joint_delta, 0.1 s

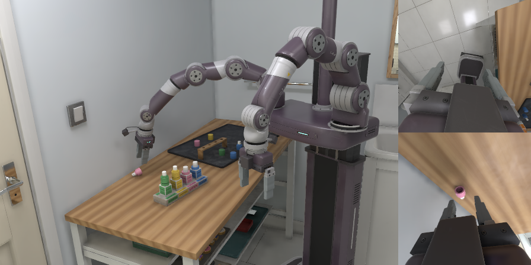R joints 36 65 19 49 -9 35 156, 518 -542 95, 13 -20 -97, 9 98 -19, 46. L joints -2 26 31 84 0 39 2, 482 171 212, 0 0 -100, 0 -100 0, 94. Torso joints 803. Base. Camera 1182 909 742, -53 -78 -32, -82 58 -5

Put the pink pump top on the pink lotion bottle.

R498556481451459504532500 L500500500500500500500500 B500500500
